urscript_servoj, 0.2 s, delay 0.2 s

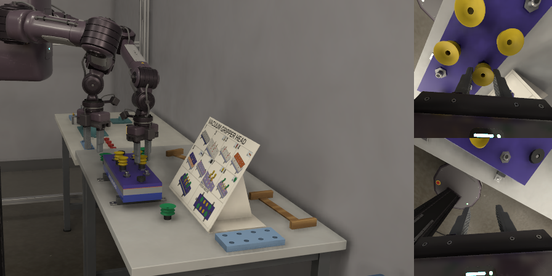R joints 87 36 -113 131 -72 -18 137, 286 -119 193, 0 0 -100, 71 -70 0, 47. L joints 79 5 -110 78 -67 -6 -65, 447 -18 126, 0 0 -100, 74 68 0, 36. Torso joints 931. Base. Camera 400 -1828 640, 15 96 -23, 99 -14 4
servoj([1.5243, 0.6363, -1.9705, 2.2883, -1.2644, -0.3099, 2.3932]) # right
rq_move(146) # right
servoj([1.3874, 0.0945, -1.9144, 1.3547, -1.1770, -0.1057, -1.1265]) # left
rq_move(170) # left
set_torso([0.931])
set_base([0.000, 0.000, 0.0000])

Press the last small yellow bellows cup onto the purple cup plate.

servoj([1.5253, 0.6389, -1.9694, 2.2808, -1.2624, -0.3035, 2.3832]) # right
servoj([1.3668, 0.0830, -1.9293, 1.3171, -1.1563, -0.1041, -1.1496]) # left
rq_move(197) # left
set_base([0.000, 0.000, 0.0001])
